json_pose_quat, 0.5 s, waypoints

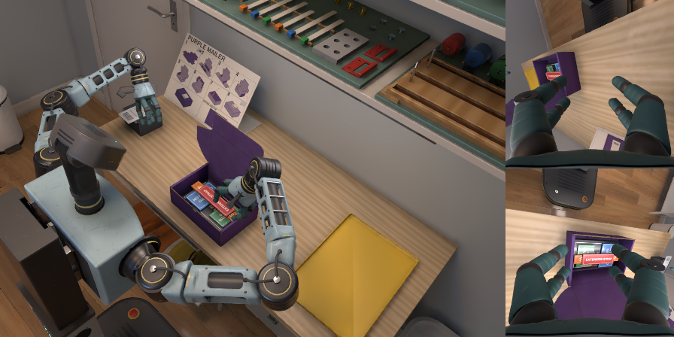R 395 -137 999, -14 40 -91, -15 90 42, 59, tips 19 -38 131, 19 38 131, -19 38 131, -19 -38 131. L 474 345 969, -21 -58 -79, 16 77 -61, 61, tips 19 39 131, 19 -38 131, -19 -38 131, -19 38 131. Base. Camera -202 -689 2031, 53 43 -73, 69 -72 8
{"right": {"position": [0.395, -0.137, 0.999], "rotation": [0.055, 0.088, -0.972, -0.211], "gripper": 0.059, "thumb": [0.019, -0.038, 0.131], "index": [0.019, 0.038, 0.131], "middle": [-0.019, 0.038, 0.131], "ring": [-0.019, -0.038, 0.131]}, "left": {"position": [0.474, 0.345, 0.969], "rotation": [0.074, -0.112, -0.939, 0.317], "gripper": 0.061, "thumb": [0.019, 0.039, 0.131], "index": [0.019, -0.038, 0.131], "middle": [-0.019, -0.038, 0.131], "ring": [-0.019, 0.038, 0.131]}, "base": [0.000, 0.000, 0.000]}

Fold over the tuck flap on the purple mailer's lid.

{"right": {"position": [0.507, -0.173, 1.054], "rotation": [0.170, -0.087, -0.857, -0.479]}, "left": {"position": [0.528, 0.220, 1.047], "rotation": [0.176, 0.081, -0.842, 0.503], "gripper": 0.060, "thumb": [0.019, 0.038, 0.131], "ring": [-0.019, 0.037, 0.131]}}
